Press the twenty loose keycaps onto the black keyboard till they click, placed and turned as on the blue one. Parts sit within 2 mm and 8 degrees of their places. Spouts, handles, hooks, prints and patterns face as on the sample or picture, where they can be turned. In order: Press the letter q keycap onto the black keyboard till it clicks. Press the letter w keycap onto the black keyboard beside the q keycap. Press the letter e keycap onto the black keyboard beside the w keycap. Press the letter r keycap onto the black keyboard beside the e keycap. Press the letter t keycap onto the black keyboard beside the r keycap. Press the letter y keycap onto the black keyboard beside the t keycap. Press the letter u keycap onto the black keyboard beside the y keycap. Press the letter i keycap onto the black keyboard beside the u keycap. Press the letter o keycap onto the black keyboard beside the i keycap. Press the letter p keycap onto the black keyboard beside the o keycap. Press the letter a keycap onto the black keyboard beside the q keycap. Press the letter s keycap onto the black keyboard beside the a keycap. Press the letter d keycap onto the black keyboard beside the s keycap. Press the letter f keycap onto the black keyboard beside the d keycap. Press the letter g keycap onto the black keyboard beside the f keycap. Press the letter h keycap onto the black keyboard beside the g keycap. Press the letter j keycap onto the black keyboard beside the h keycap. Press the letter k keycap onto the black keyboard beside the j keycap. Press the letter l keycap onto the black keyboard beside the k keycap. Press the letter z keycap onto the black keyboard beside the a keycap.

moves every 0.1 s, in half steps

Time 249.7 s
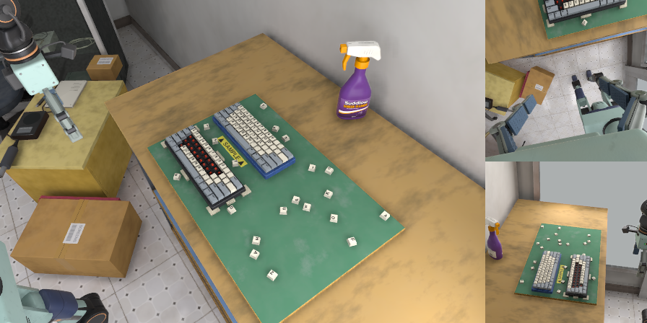C551 R389636399500600499559499419138e348552323

hold
B504499500
B514497498
B528494497
B541491496
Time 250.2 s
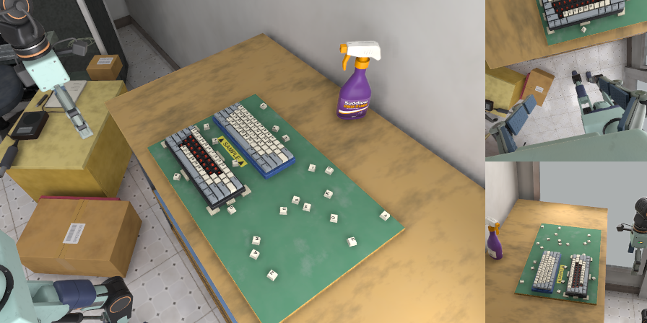C551 R395636401501600499559499419138e354552325

B550488495
B556487494
B557487494
B556488494
B551489494
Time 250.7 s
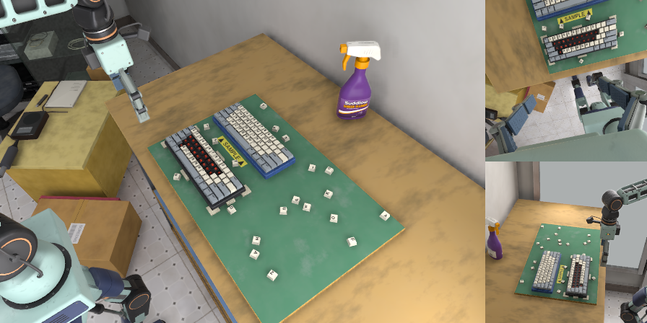C551 R429636413500600499557499418138e382552337

B541490495
B529493497
B516497498
hold
hold
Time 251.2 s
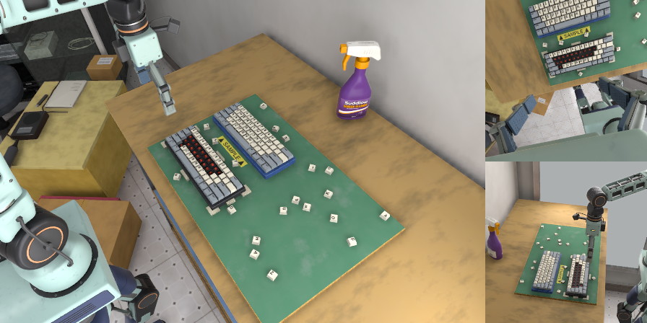C551 R441636417500600499556499417138e396552342

hold
hold
hold
hold
hold
R506502499500500500460
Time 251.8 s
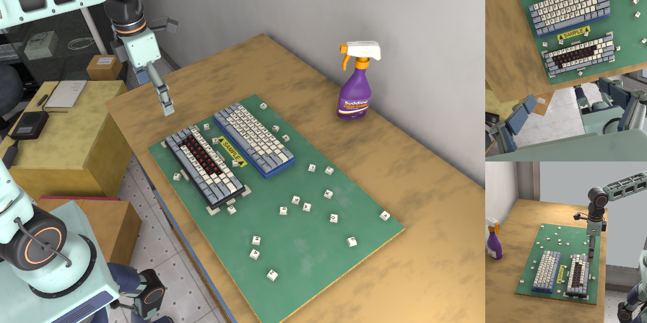C551 R440636417500600499556499417138e396552342

R517506497502498500460
R542516494502496498460
R568528489502496498460
R593538486502494498460
R610542482503492496460
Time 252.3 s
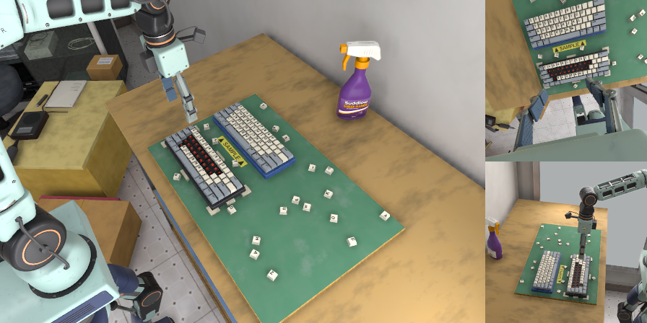C551 R454642415501600501559500419091e400554346

R618546481503490495460
R618546481503490495460
R618546481503490495468
R620546482503492495500
R620546482503492495500
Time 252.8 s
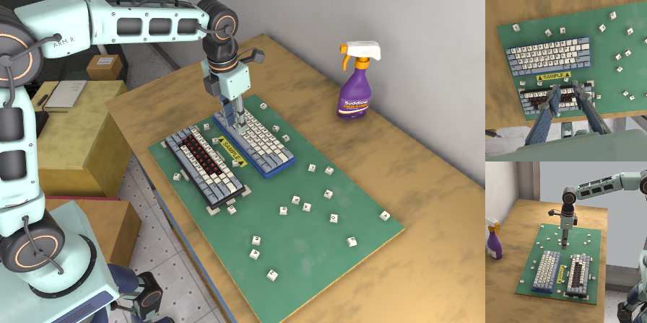C551 R490656409504600504567501425029e416560357

R618546483503490495500
R618546481503490495500
R618546481503490495500
R618546483503490495500
R615546485505492495500
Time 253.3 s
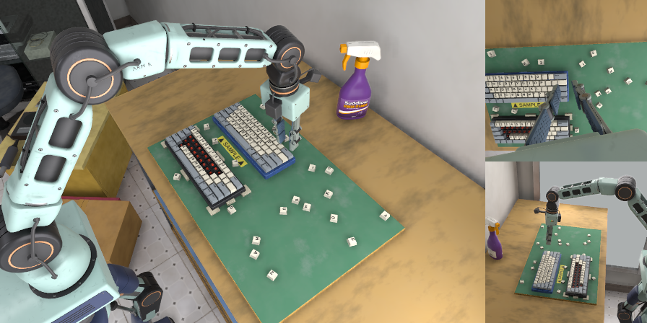C551 R523669404506600507574500432030e439574363

R616548483505492495500
R614548482505492495500
R599544487503492495500
R579538492503494495500
R548524495503496496500
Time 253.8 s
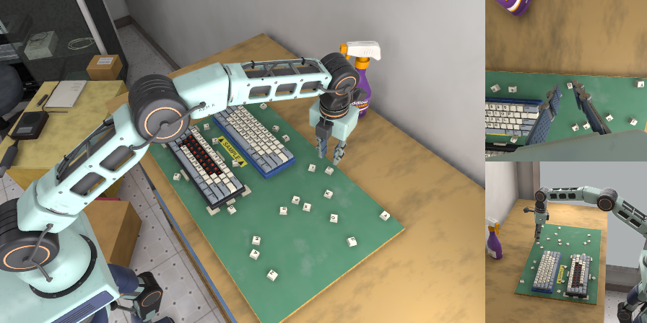C551 R547680401508599510578500437030e460597363

R525514497
R510506500
hold
hold
hold
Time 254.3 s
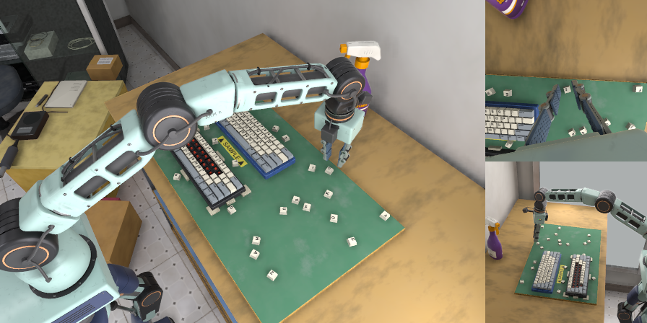C551 R551682400508599511578500438030e463601362

hold
R494510499
R491522496500498500500
R493528496
R498526498
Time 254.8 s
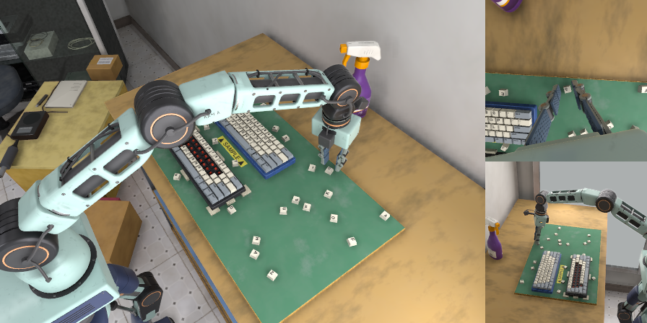C551 R549686399508599511579500438030e462600362

R500520500
R500512500
hold
R500502500
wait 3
R500500500500500500486
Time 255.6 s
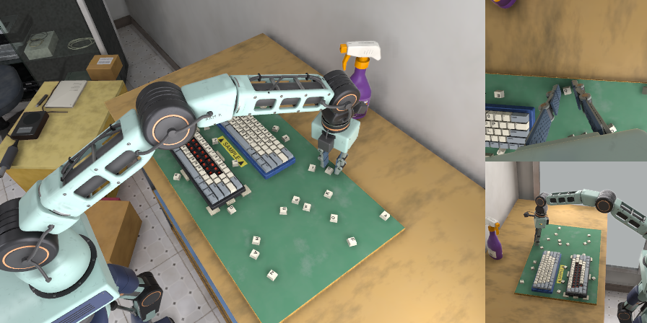C551 R549689399508599511579500438029e463601362

hold
hold
hold
R498492502
R496482501
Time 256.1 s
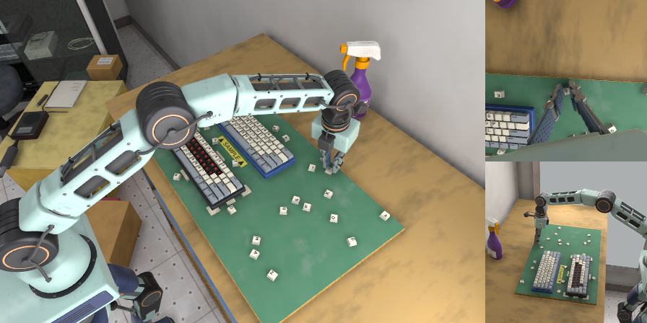C551 R549688400508599511579500438016e462600362

R482468507500502500500
R460458514500504500500
R432456525500506500500
R405464534500510500500
R388478540500510500500
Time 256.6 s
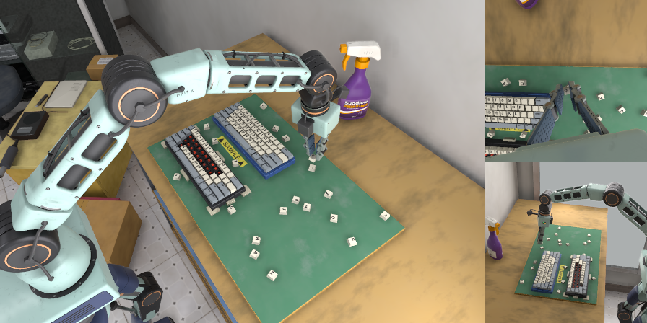C551 R535678405509599511576500434016e450585363

R381490543500510502500
R379498543500512502500
R381502543498512502500
R381500541498510502500
R381500543500510502500
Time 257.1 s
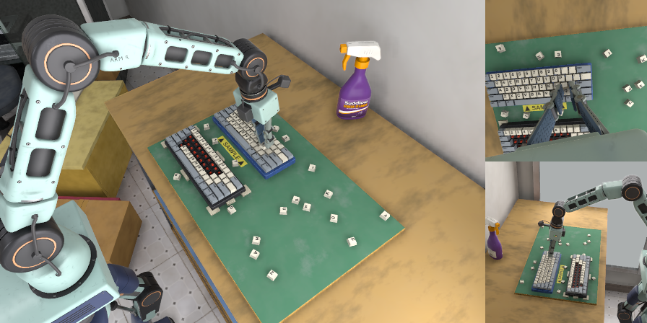C551 R502677416511599509568499427016e428569365

R381500541500510502500
R379500543500510502500
R381500543500512502500
R381500541499512504500
R388502540500510502500
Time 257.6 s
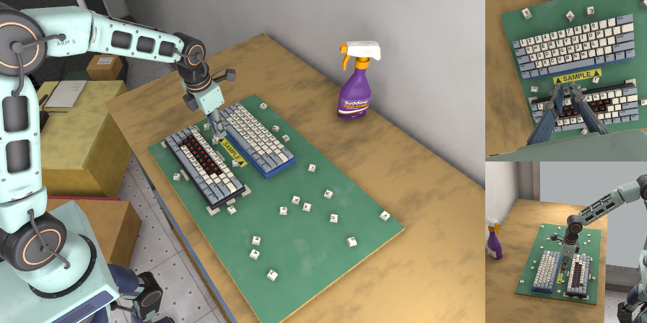C551 R469677428512599508560499420016e411562365

R399504536500508502500
R419508528500508502500
R452512517
R476512509502502502500
R491510504
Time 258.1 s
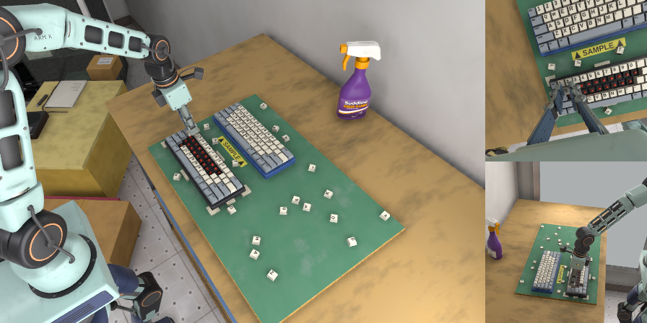C551 R450679434512599508555500417016e404560366

R498506502
hold
hold
hold
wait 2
R500504498
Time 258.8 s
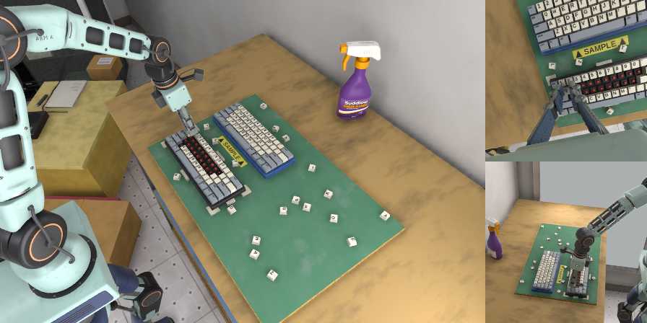C551 R450680434511599508555500417016e404561367

R501508496
R500510498
R500508500
R500508500
R500506500
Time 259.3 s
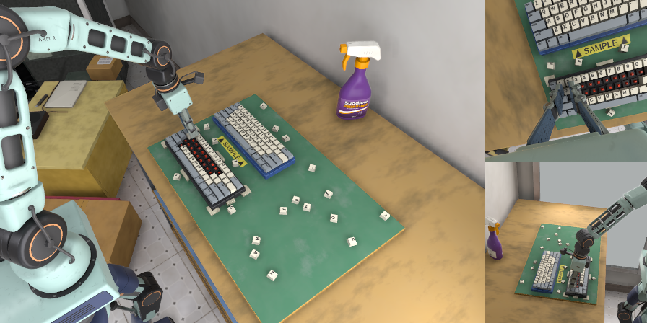C551 R450682434511599508555500417016e405561367

hold
hold
R500500500500500500506
hold
hold
hold
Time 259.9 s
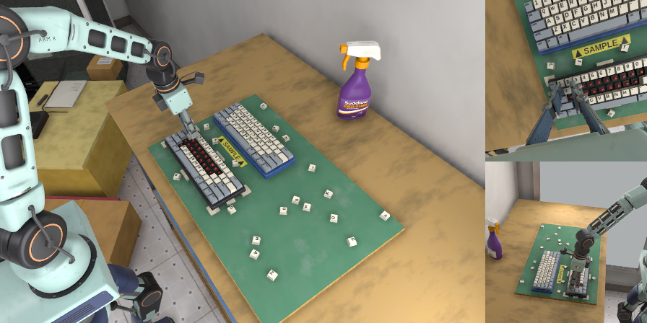C551 R450682434511599508555500417022e405561367

hold
hold
R500498500
R500496500
R500494500
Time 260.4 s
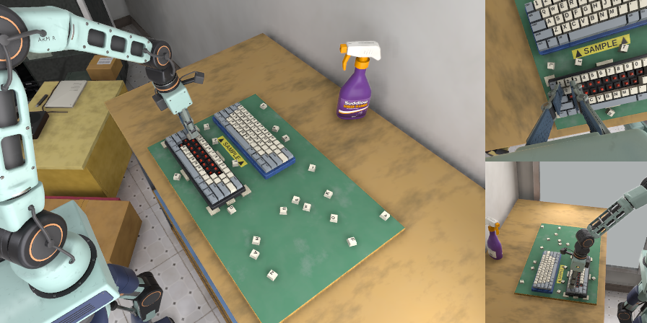C551 R450682434511599508555500417022e405561367

hold
hold
hold
R504500501500500500478
R505498503
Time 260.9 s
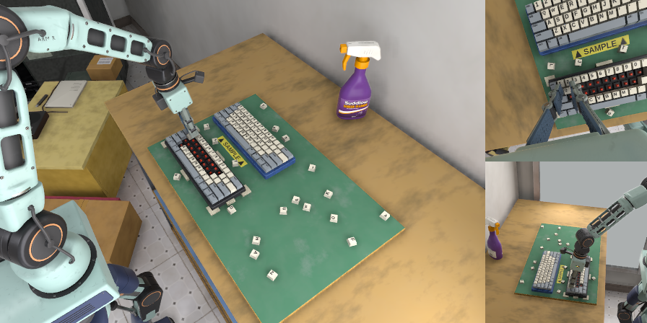C551 R451681434511599508555500417015e405561367

hold
hold
R500504500
R500508500
R500518498
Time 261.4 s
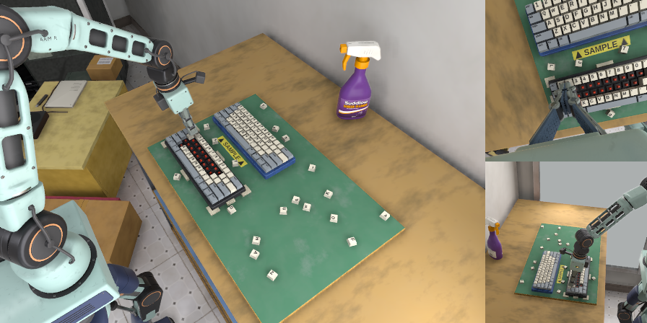C551 R451682434511599508555500417000e405561368

R498528498
R497532495
R497540493
R497542493
R497540495
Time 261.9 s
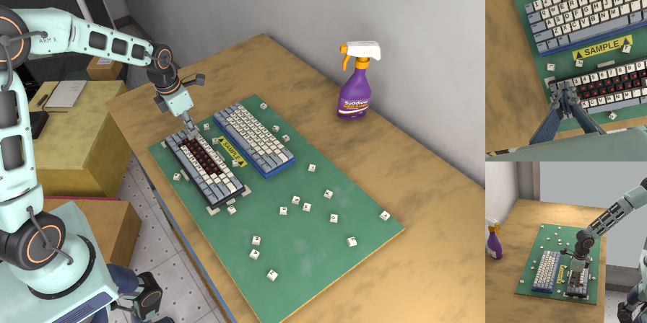C551 R451683434512599510555502417000e405561368

R498522498
R500504500
R500500500
hold
hold
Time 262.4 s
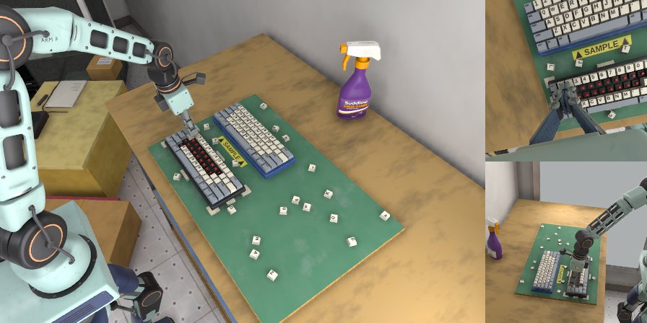C551 R451683434511599508555500417000e405562368

R502494498497498504524e497500505
R506486493494494507500e504502503
R522482480492482509500
R542484464490466510500
R566490446490448510500
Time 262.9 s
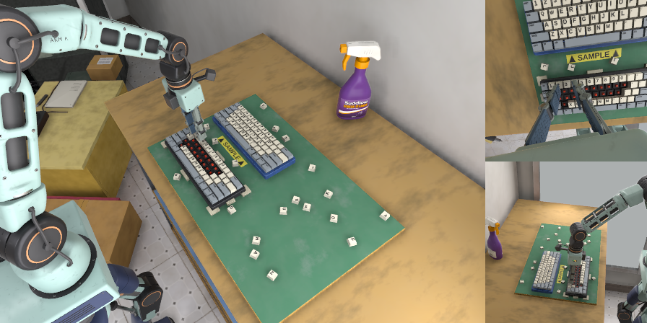C551 R456680430504600503567499426030e409562368

R583498433492432509500
R593500425495426503500
R594502421498424500500
R593502423500422498500
R595500424500422498500
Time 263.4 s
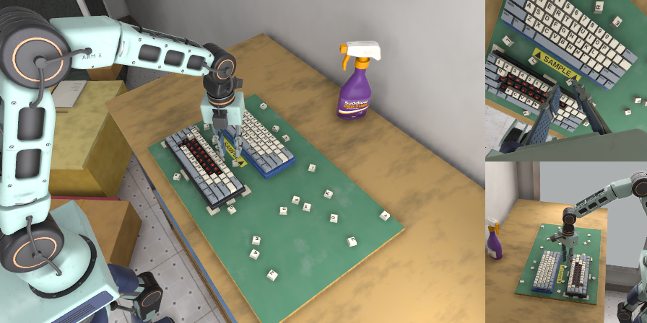C551 R481679410500600500599500485030e423564361

R596500422500422498500
R594500421500422498500
R596500422498422498500
R593502423498422498500
R593508423500422498500
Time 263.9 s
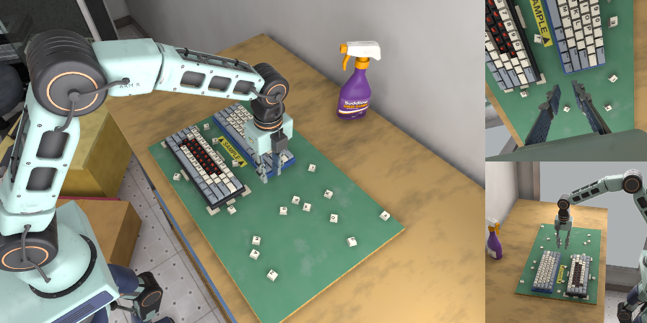C551 R507679388500600500583500556030e438569351

R593514423500424500500
R585522432500430498500
R574528440498438498500
R549528459498458498500
R529526477500476498500
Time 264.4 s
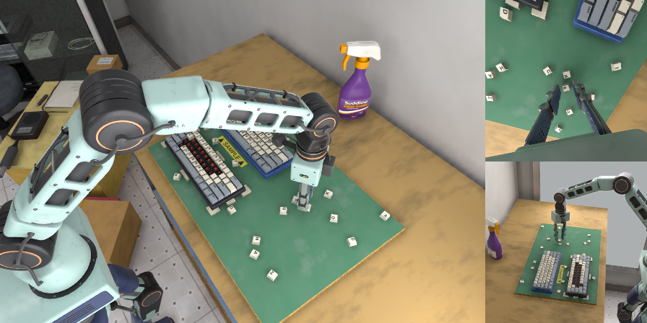C551 R529686370499600500535500594030e453580342

R512520490500488498500
R503514496
R500508502
R500504502
hold
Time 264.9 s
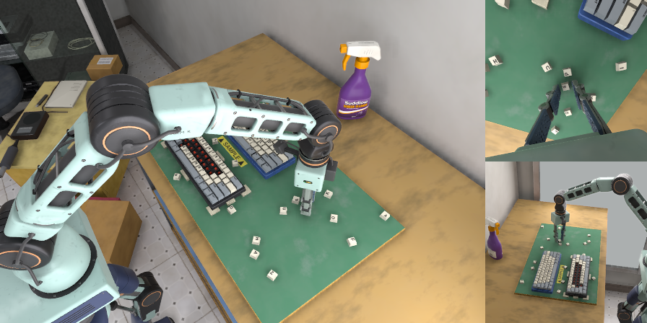C551 R530689370500600500532500595030e455582342

hold
hold
R500500500500500500485
hold
hold
hold
